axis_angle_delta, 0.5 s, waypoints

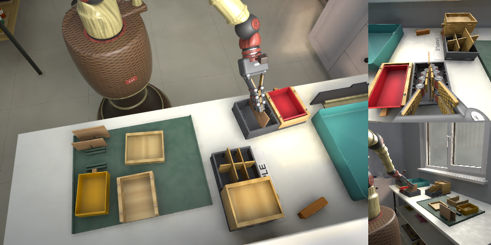R 694 307 102, 73 -22 -65, -28 -96 0, 3. Camera 939 -173 853, -40 25 -88, 55 84 -1

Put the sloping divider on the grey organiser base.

position: 0.0 0.0 -1.3; rotation: 0.87 0.49 0.04 0.8; gripper: 0.0
